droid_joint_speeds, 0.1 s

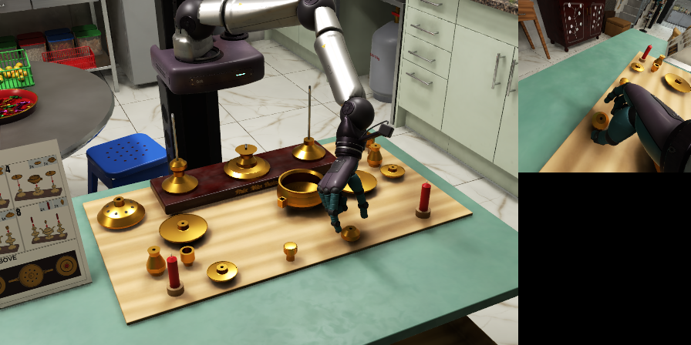R joints -45 82 -57 63 23 34 102, 747 112 58, 41 12 -91, 28 -96 0, 43, tips 15 7 124, 15 87 125, 6 44 74, -10 40 66, -22 39 60. Torso joints 725. Base. Camera 1672 -467 809, -80 32 -50, 39 92 -3

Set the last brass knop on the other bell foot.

[0.01, 0.08, 0.01, -0.02, 0.01, -0.04, 0.05, 0.56, 0.000, 0.029, -0.004, -0.001, -0.036, 0.000, 0.000, 0.000, 0.000, 0.000, 0.000, 0.000, 0.000, 0.000, 0.000, -0.001, 0.000, 0.000, 0.00]
